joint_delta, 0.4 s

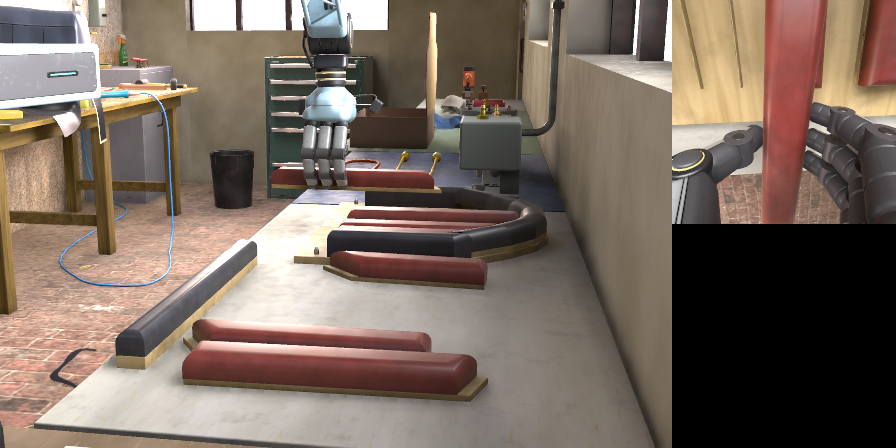R joints -41 75 56 78 115 -65 9, 331 737 109, 3 -6 -100, 15 -99 6, 40, tips 0 -32 174, 30 32 178, 0 31 177, -30 31 177. Torso joints 724. Camera 1007 -845 394, -38 90 -22, 92 39 0

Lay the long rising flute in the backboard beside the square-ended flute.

R472518503461492494462485t500526491i500484496m500485496r500486496
